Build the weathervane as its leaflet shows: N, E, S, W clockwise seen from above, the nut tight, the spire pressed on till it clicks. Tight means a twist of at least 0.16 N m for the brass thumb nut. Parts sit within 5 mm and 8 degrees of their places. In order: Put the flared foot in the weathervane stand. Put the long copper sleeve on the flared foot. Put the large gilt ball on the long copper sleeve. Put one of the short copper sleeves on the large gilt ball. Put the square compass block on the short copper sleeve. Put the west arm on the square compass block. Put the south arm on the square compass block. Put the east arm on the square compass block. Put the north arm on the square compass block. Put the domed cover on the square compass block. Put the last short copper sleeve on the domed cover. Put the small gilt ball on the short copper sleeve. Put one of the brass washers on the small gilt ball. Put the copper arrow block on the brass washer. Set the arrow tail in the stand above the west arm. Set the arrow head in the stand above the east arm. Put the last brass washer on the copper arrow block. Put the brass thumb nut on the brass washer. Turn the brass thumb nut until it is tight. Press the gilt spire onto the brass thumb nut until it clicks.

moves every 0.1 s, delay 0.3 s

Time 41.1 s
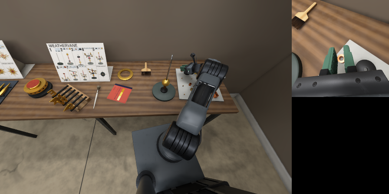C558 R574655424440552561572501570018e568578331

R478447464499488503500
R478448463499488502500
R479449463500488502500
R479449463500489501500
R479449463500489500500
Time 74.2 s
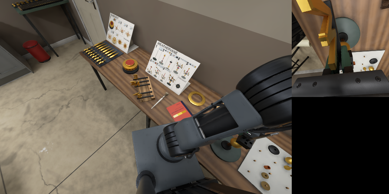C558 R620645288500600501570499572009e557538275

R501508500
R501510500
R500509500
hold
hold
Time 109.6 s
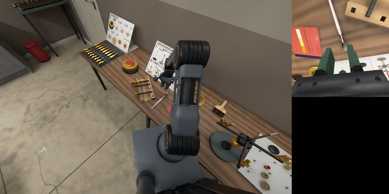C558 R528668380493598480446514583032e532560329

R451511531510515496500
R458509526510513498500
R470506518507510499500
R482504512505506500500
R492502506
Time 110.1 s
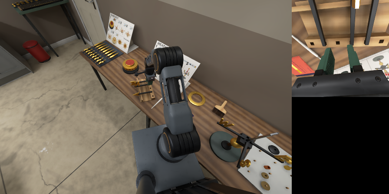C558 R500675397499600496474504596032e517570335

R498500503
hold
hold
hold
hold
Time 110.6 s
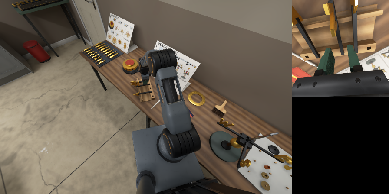C558 R495676400499600500479500598032e514573336

R500504500
R500509500
R499515500
R499520500
R500521500
R500519500
R500513500
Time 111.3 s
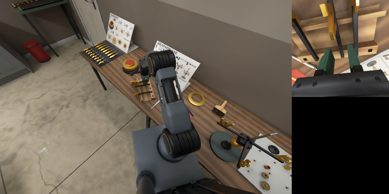C558 R495681400499600500479500598032e513577338

R500507500
hold
hold
R500500500500500500468
hold
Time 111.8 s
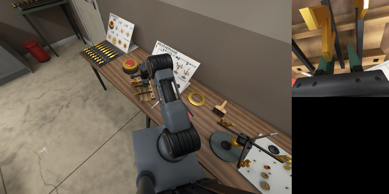C558 R495689400499600500479500598032e513581340

hold
hold
hold
hold
hold
hold
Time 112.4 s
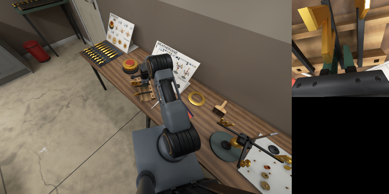C558 R495689400499600500479500598010e513581340

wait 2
R500497500
R500493500
R500487500
R500481500
R504472498499502500500
R510466494498504500500
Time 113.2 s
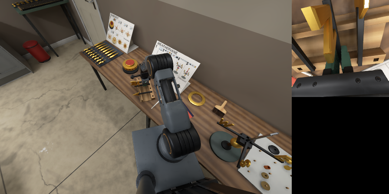C558 R495687400499600500479500598009e513578339

R521466488495508500500
R532471481492512500500
R542479475491517500500
R549485469490521500500
R552488466490523501500
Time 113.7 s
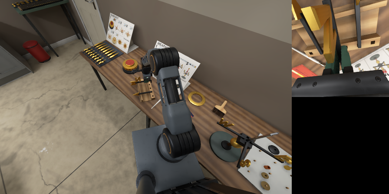C558 R502670396499600495488505599009e519566332

R553489466490524501500
R553489465491524500500
R552488465493524499500
R551488465495525499500
R551489465496525498500
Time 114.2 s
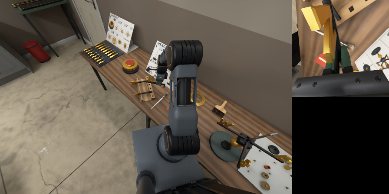C558 R529662379491598480529522593009e535555324

R551489465496525497500
R550489465497525497500
R550489464498525496500
R551489464498525495500
R551489465499525494500
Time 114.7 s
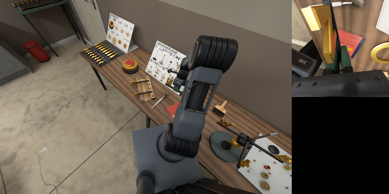C558 R558656360484596478568527568009e548547311

R552489465500526493500
R552489465500526493500
R551489465501526493500
R551490464501527492500
R551490463501527492500
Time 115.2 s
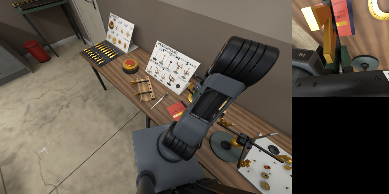C558 R586649341483598485594520526009e555542297

R550490461502527493500
R547490458502527493500
R544491455502528493500
R542492454502528494500
R536494455501525495500
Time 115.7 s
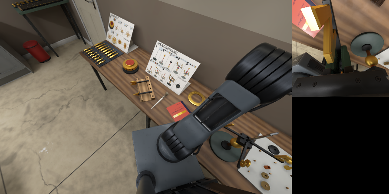C558 R614644320491599495597508476009e561541286

R528496461501521496500
R518497471501516497500
R511498481500510498500
R506499491499505499500
hold
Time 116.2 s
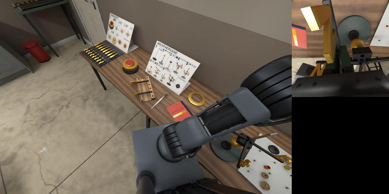C558 R633640297499600501576502436009e565542278

hold
hold
R502501498501499500500
R505501497501498500500
R508501495500497500500
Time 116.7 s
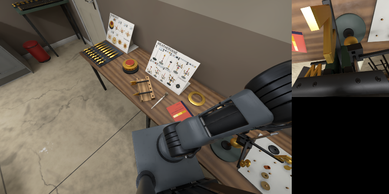C558 R635640293500600501572501431009e565542278

R510502493500496499500
R510504493500496499500
R509504493500496500500
R506505496
R503506498
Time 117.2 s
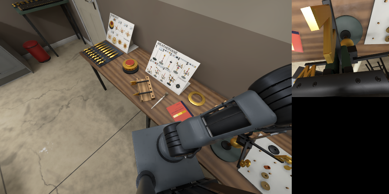C558 R639641290500600501576501435009e569543277

R501506500
R500505500
R500503500
R500502500
hold
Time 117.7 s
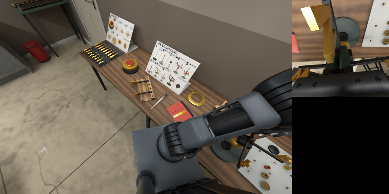C558 R641644289500600501577501437009e572545277

hold
hold
R500504500
R500508500
R500510500
R500508500
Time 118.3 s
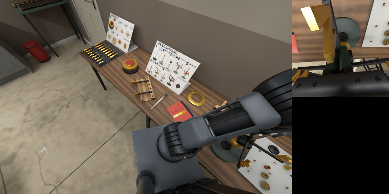C558 R641645289500600501577501437009e572545277

R499505500
hold
hold
R500501500
R500501500500501500500
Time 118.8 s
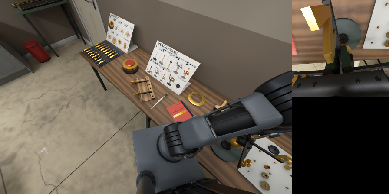C558 R641649289500600501577501437009e574546277

R501501499500502500500
R501501499500504500500
R502500498500506500500
R502500498500505500500
R502500498501504500500
R501500499500503500500
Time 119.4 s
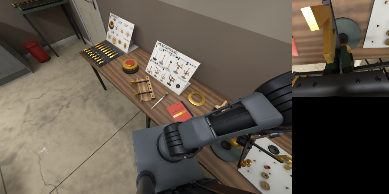C558 R642649288500600501573500432009e574547277

R501500499
hold
hold
hold
hold
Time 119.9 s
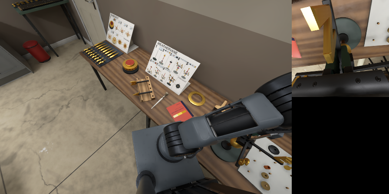C558 R642649288500600501570501429009e575547277

R500500500500500499517
hold
hold
hold
hold
hold
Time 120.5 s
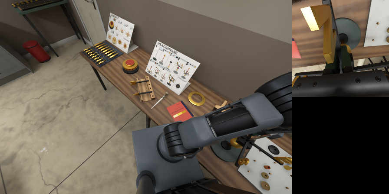C558 R642649288500600500570500429009e575547277

hold
hold
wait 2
R500496501
R501490502
R504480504501499500500
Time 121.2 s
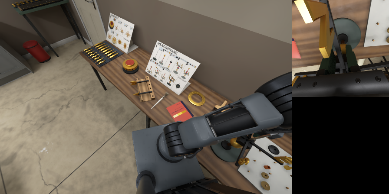C558 R642649288500600501570500429026e575547277

R507472508502499500540
R513468517505497499500
R520470526509493497500
R528477538514489494500
R533484548520486491500
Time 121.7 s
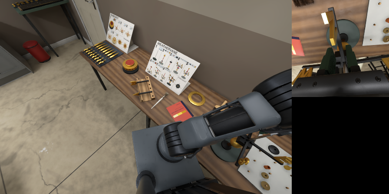C558 R646637292501600505572502431026e572545277

R534490556523484490500
R532494558524483489500
R527495555523484489500
R520496547520487491500
R514497535515491493500
